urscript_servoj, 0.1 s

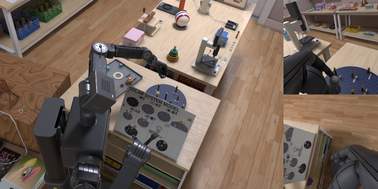R joints -15 119 61 134 -33 67 -61, 270 -84 458, -30 83 -47, 54 -26 -80, 81, tips 13 -10 103, 18 89 104, 3 90 105, -11 90 102, -24 88 86. L joints 75 105 -89 88 115 -34 15, 415 605 197, 27 -40 -87, -82 -57 1, 7, tips 12 -25 105, 13 -54 106, 6 -37 55, -9 -36 49, -18 -34 45. Torso joints 718. Base. Camera 207 -700 1444, 5 67 -74, 99 4 10
servoj([-0.2606, 2.0719, 1.0588, 2.3392, -0.5686, 1.1647, -1.0711]) # right
rq_move(0) # right
set_thumb([0.013, -0.010, 0.103]) # right
set_index([0.018, 0.089, 0.104]) # right
set_middle([0.003, 0.090, 0.105]) # right
set_ring([-0.011, 0.090, 0.102]) # right
set_little([-0.024, 0.088, 0.086]) # right
servoj([1.3129, 1.8387, -1.5560, 1.5383, 2.0019, -0.5955, 0.2535]) # left
rq_move(232) # left
set_thumb([0.012, -0.025, 0.105]) # left
set_index([0.013, -0.054, 0.106]) # left
set_middle([0.006, -0.037, 0.055]) # left
set_ring([-0.009, -0.036, 0.049]) # left
set_little([-0.018, -0.034, 0.045]) # left
set_torso([0.718])
set_base([0.000, 0.000, 0.0000])

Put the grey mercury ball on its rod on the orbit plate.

servoj([-0.2611, 2.0724, 1.0589, 2.3382, -0.5679, 1.1653, -1.0719]) # right
servoj([1.3397, 1.6586, -1.6578, 1.4269, 2.1863, -0.5772, -0.0299]) # left
rq_move(255) # left
set_thumb([0.013, -0.033, 0.103]) # left
set_index([0.014, -0.046, 0.103]) # left
set_base([0.000, 0.000, 0.0001])
